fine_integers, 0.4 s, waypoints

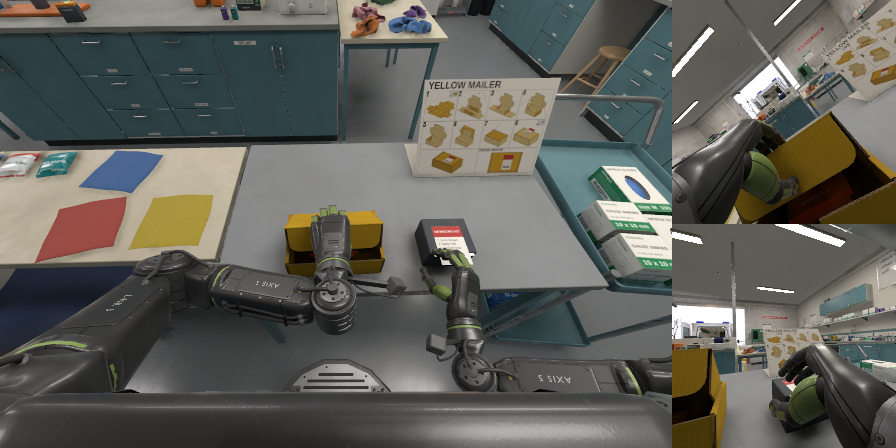R 358 -219 912, 83 32 -46, 56 -53 63, 35, tips 15 22 124, 21 72 125, 4 72 126, -13 72 122, -28 74 110. L 416 -7 950, 58 2 -82, -81 -4 -58, 43, tips 15 -20 124, 21 -77 125, 4 -78 125, -12 -78 121, -28 -77 110. Base. Head 0 54. Camera 94 -2 1430, 59 0 -81, 0 -100 0
35827,-21928,91221,20943,13829,14990,3501,1467,2164,12428,2056,7177,12547,397,7154,12557,-1280,7198,12191,-2775,7384,10960,41558,-667,95039,-19082,18211,-5871,4306,1491,-1991,12392,2111,-7749,12532,397,-7845,12531,-1245,-7801,12140,-2794,-7650,10954,0,0,0,-11,9439

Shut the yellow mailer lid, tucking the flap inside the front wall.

35370,-25175,91047,19707,15712,11918,3421,1452,2200,12386,2052,7184,12544,402,7127,12566,-1285,7216,12196,-2790,7398,10961,41113,-684,93394,-18118,17202,-7090,2512,1601,-2553,12320,2115,-7186,12439,398,-7472,12434,-1247,-7796,12137,-2797,-7280,10953,49,-83,-5,-122,9400
